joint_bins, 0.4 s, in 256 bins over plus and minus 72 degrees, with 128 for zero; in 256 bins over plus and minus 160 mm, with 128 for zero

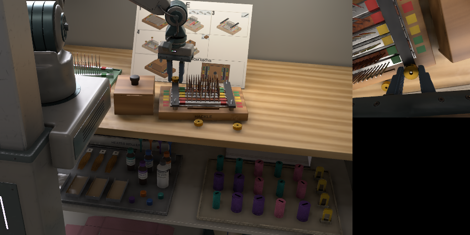R joints -14 76 -63 101 80 61 -77, 513 -250 67, 0 -1 -100, 9 100 -1, 26. Torso joints 585. Base. Camera -883 -465 716, 86 13 -49, 16 -99 2

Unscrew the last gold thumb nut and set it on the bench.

131 123 134 128 123 122 38 0 128 128 128 128
